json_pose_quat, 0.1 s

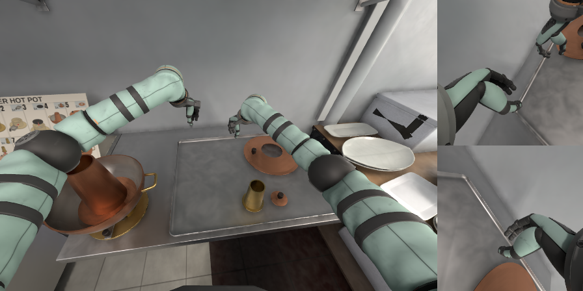R 687 -64 974, 0 0 -100, 93 38 0, 24, tips 13 21 105, 20 58 105, 5 58 105. L 640 105 1073, 0 0 -100, -97 22 0, 23, tips 13 -22 104, 20 -58 105, 5 -58 105. Base. Head 0 37. Camera 133 6 1406, 74 0 -67, 0 -100 0
{"right": {"position": [0.687, -0.064, 0.974], "rotation": [0.002, -0.559, -0.829, 0.001], "gripper": 0.024, "thumb": [0.013, 0.021, 0.105], "index": [0.020, 0.058, 0.105], "middle": [0.005, 0.058, 0.105]}, "left": {"position": [0.640, 0.105, 1.073], "rotation": [0.000, 0.623, -0.782, 0.000], "gripper": 0.023, "thumb": [0.013, -0.022, 0.104], "index": [0.020, -0.058, 0.105], "middle": [0.005, -0.058, 0.105]}, "base": [0.000, 0.000, 0.000], "head": [0.002, 0.641]}

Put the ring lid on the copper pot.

{"right": {"position": [0.687, -0.065, 0.974], "rotation": [0.002, -0.558, -0.830, 0.000], "thumb": [0.012, 0.022, 0.105]}, "left": {"position": [0.639, 0.104, 1.073], "rotation": [-0.001, 0.623, -0.782, 0.000], "gripper": 0.024, "middle": [0.005, -0.057, 0.105]}, "base": [0.006, -0.054, -0.054], "head": [0.000, 0.642]}
